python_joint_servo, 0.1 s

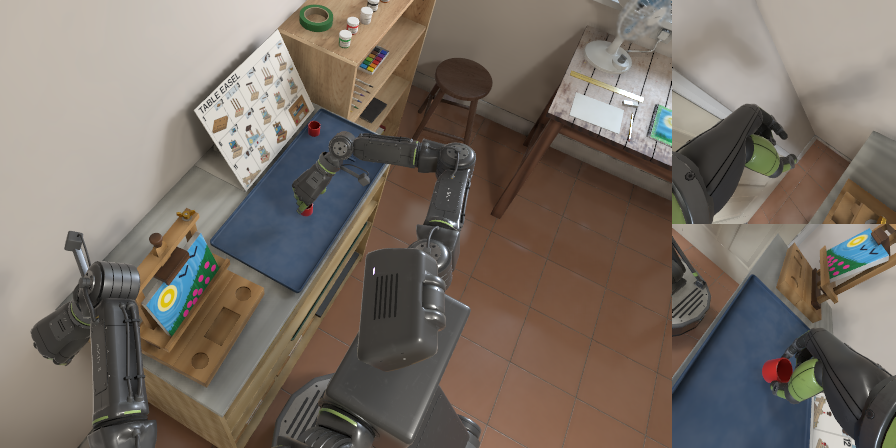R joints 71 83 -82 99 119 -57 -81, 426 -375 78, 21 -5 -98, 16 99 -1, 21, tips 15 22 124, 15 72 125, 7 45 62, -10 43 56, -22 42 51. L joints 137 38 -116 91 86 -98 110, 536 275 379, 19 -9 -98, -42 -91 0, 15, tips 15 -26 125, 15 -68 126, 6 -44 74, -10 -41 66, -21 -39 60. Torso joints 423. Base. Camera 49 358 1276, 19 -51 -84, -87 -49 10
right.servo_j([1.247, 1.443, -1.426, 1.720, 2.081, -1.003, -1.417])
right.gripper.move(0.021)
right.move_thumb(0.015, 0.022, 0.124)
right.move_index(0.015, 0.072, 0.125)
right.move_middle(0.007, 0.045, 0.062)
right.move_ring(-0.010, 0.043, 0.056)
right.move_little(-0.022, 0.042, 0.051)
left.servo_j([2.386, 0.670, -2.016, 1.581, 1.499, -1.708, 1.918])
left.gripper.move(0.015)
left.move_thumb(0.015, -0.026, 0.125)
left.move_index(0.015, -0.068, 0.126)
left.move_middle(0.006, -0.044, 0.074)
left.move_ring(-0.010, -0.041, 0.066)
left.move_little(-0.021, -0.039, 0.060)
torso.move(0.423)
base.move(0.000, 0.000, 0.000)

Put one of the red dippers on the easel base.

right.servo_j([1.296, 1.390, -1.470, 1.835, 2.001, -0.946, -1.284])
right.gripper.move(0.006)
right.move_thumb(0.015, 0.033, 0.122)
right.move_index(0.016, 0.060, 0.123)
right.move_middle(0.007, 0.045, 0.063)
